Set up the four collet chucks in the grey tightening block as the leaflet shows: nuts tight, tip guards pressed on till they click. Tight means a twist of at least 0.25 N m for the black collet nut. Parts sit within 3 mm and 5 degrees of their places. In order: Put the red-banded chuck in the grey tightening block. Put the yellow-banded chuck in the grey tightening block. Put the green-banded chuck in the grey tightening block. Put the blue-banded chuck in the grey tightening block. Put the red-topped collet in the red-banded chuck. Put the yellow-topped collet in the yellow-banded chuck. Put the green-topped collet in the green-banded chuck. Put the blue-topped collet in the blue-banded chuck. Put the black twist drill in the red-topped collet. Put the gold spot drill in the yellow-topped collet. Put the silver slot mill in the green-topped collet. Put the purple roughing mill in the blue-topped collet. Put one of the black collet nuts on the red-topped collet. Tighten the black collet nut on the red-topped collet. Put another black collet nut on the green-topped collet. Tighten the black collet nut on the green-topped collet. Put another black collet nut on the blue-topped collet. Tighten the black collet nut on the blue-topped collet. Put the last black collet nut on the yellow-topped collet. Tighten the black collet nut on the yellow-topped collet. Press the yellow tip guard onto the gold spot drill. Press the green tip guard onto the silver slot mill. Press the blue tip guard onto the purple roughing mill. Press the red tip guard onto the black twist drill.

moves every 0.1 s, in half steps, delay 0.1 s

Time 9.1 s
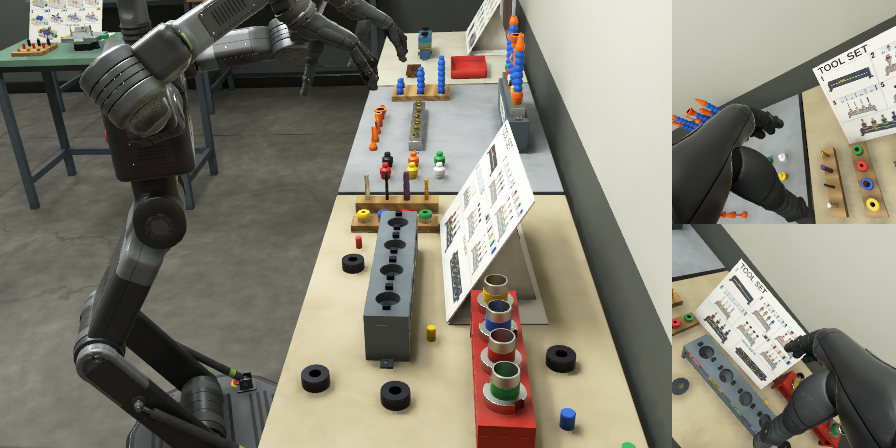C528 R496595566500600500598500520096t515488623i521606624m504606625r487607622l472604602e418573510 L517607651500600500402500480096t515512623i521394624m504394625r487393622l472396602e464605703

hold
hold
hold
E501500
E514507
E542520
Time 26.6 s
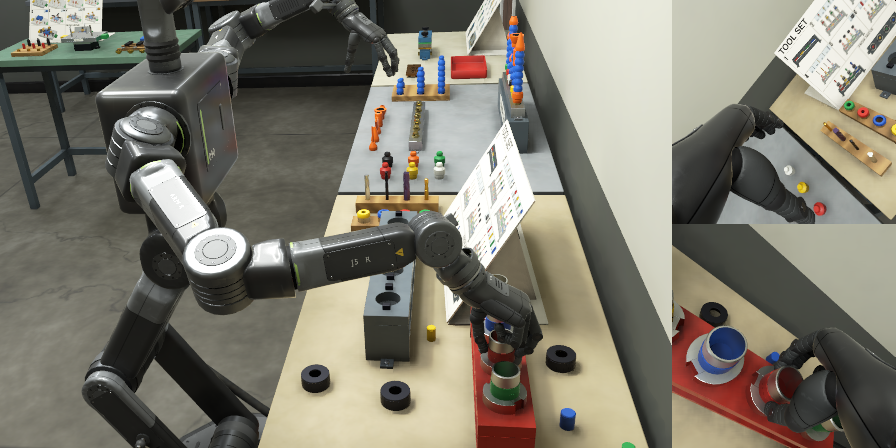C528 R554675476500600500599500486035t515521625i524570626m507571626r490540566l478539559e452630468 L513623691500600499412500547096t515512623i521394624m504394625r487393622l472396602e425604728

Rt504539485i497477492m499479491
R498502498m499481492r500500497l501501497
Rt503538485m499480493r500500497
Rr500500497l500500498
R498504498i498478493m500480492r500500497l500500498
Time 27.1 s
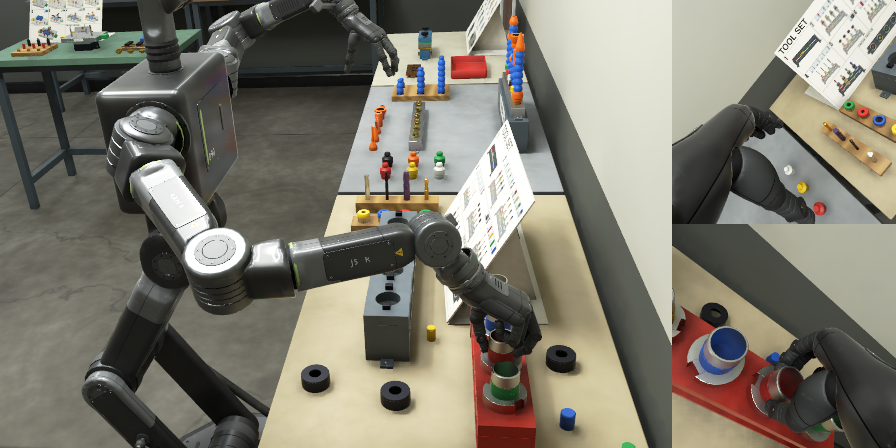C528 R554675476500600500599500486031t515523624i523568625m506569625r490540561l479540555e452630468 L513623691500600499412500547096t515512623i521394624m504394625r487393622l472396602e425604728

hold
Rr500501497l500501498
hold
hold
R498500498r500501499l500501498
R498494498
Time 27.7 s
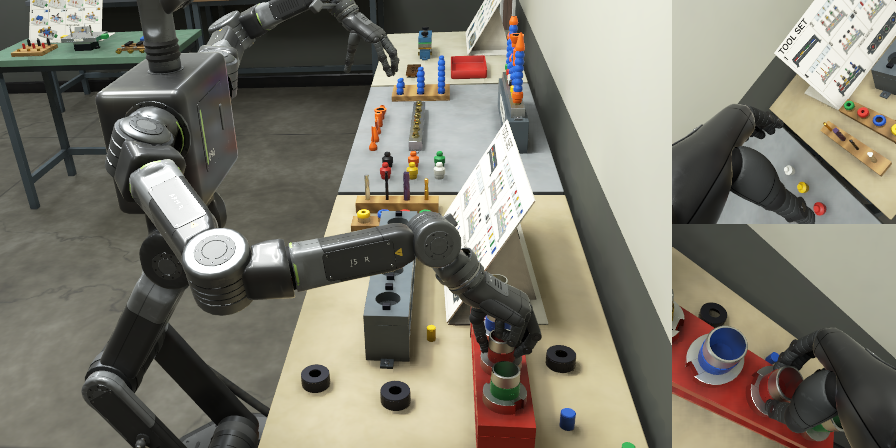C528 R554675476500600500599500485031t516522624i524568626m507569625r490541557l478541552e452630468 L513623691500600499412500547096t515512623i521394624m504394625r487393622l472396602e425604728

R498492498
R500488498r499501499
R500486498
R500482500
R498478500
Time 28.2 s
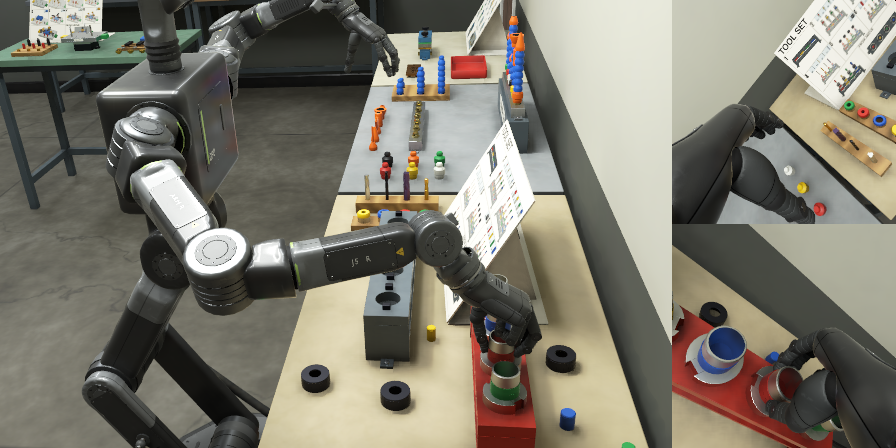C528 R554674476500600500599500485031t515522624i525568626m507569625r490542556l478542551e452630468 L513623690500600500412500547096t515512623i521394624m504394625r487393622l472396602e425604728

R498472500
R498464500e501480496
R498456502
R498438502
R498428502
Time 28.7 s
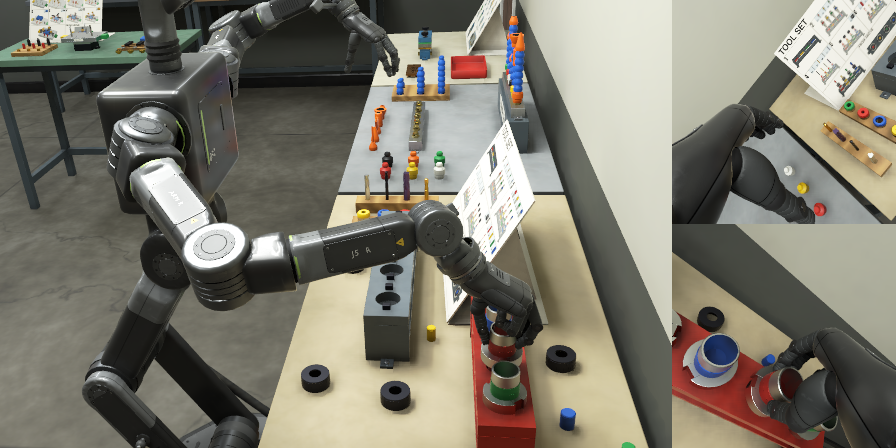C528 R554666476500600500599500485031t513523624i525567626m507569626r490542556l478542551e453626467 L513623690500600500412500547096t515512623i521394624m504394625r487393622l472396602e424604728

R498416502t507538485r500501500
R498410502
R497396504
R495392511
R491400523
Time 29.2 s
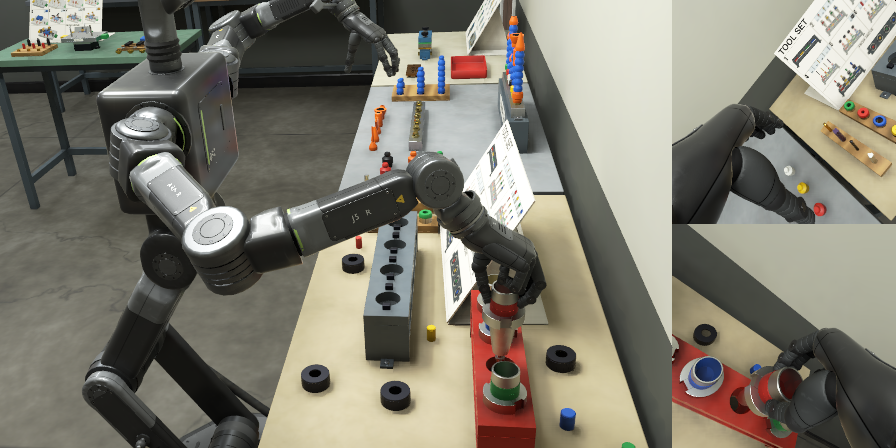C528 R554644477500600500599500486031t516522624i525567626m507569626r490543556l478542551e455619467 L513623690500600500412500547096t515512623i521394624m504394625r487393622l472396602e425604728

R487416540
R482438563
R478458580e511486507
R473478598e507494505
R470490607e511498509
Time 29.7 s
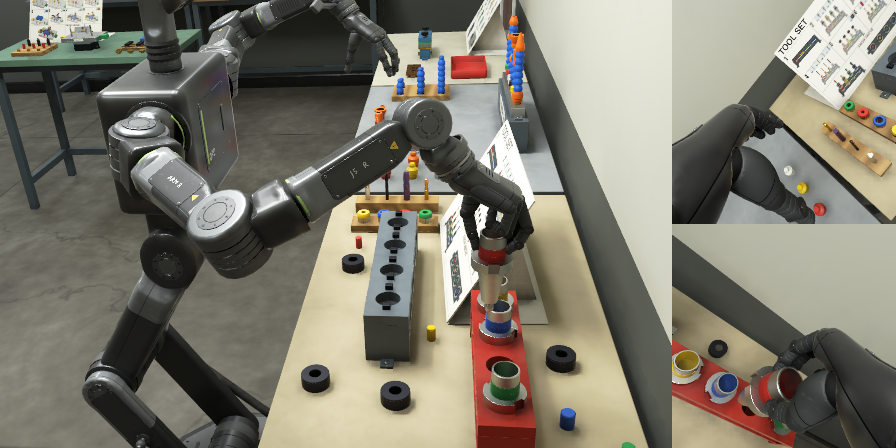C528 R550634492500600500599500486031t516522624i525567626m507569626r490543556l478542551e458615469 L513623690500600500412500547096t515512623i521394624m504394625r487393622l472396602e424604728

R469498613e518504514
R469500613e525502519
R469500613
R469498613
R467498615
